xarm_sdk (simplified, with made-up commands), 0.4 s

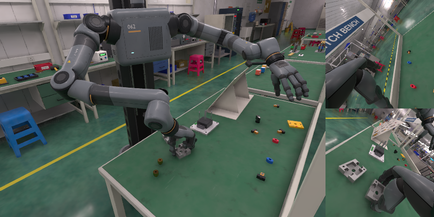R 503 -39 700, 0 1 -100, -8 100 1, 50, tips 17 13 124, 26 79 124, 6 79 124, -13 41 63. L 607 369 873, 38 10 -92, -81 51 -28, 96, tips 17 13 122, 29 -106 123, 6 -107 125, -18 -107 121. Base. Camera 970 -330 1163, -81 38 -46, 45 89 -5
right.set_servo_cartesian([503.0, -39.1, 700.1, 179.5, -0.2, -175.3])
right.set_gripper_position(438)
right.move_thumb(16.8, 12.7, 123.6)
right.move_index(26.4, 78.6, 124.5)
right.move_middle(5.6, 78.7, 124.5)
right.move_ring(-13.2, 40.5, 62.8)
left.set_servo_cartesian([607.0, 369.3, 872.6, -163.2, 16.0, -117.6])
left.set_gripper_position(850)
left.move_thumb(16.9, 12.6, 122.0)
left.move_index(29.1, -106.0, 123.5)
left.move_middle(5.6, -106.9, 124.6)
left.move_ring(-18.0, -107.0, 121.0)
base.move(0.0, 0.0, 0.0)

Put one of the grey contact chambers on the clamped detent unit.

right.set_servo_cartesian([502.9, -38.6, 703.1, 179.5, -0.2, -175.3])
right.set_gripper_position(306)
right.move_thumb(18.0, 31.5, 121.4)
right.move_index(25.5, 68.0, 123.4)
right.move_middle(5.6, 67.8, 122.5)
right.move_ring(-13.2, 41.5, 57.9)
left.move_index(29.1, -105.9, 123.5)
